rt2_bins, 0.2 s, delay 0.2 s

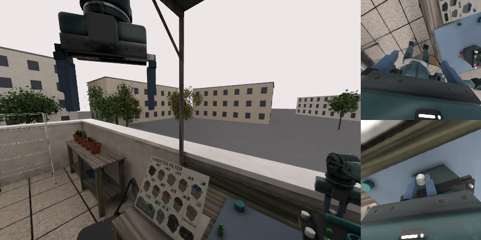R 343 -716 186, 0 0 -100, -89 -46 0, 22. L 352 20 607, 0 0 -100, 0 -100 0, 110. Base. Camera 118 -27 607, 95 -29 -14, -29 -96 0

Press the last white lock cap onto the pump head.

0 103 126 147 130 129 64 255 128 128 128 128 128 128 0 128 128 128
